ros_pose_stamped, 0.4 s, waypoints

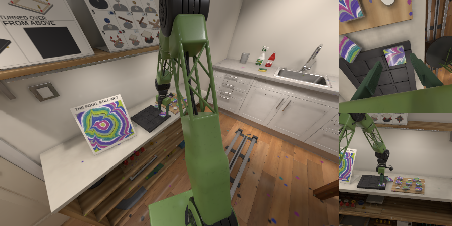R 738 5 903, 0 0 -100, -83 -56 0, 72. Base. Camera 22 170 1482, 74 -22 -63, -29 -96 0
pose: {position: {x: 0.7381, y: 0.0050, z: 0.9034}, orientation: {x: 0.884, y: -0.468, z: 0.000, w: 0.000}}
gripper: {position: 0.0720}
base: {forward: 0.0000, left: 0.0000, turn_left: 0.000}

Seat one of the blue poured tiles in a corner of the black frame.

pose: {position: {x: 0.7384, y: 0.0048, z: 0.8856}, orientation: {x: 0.882, y: -0.472, z: 0.000, w: 0.000}}
gripper: {position: 0.0690}
base: {forward: 0.0001, left: -0.0002, turn_left: 0.000}
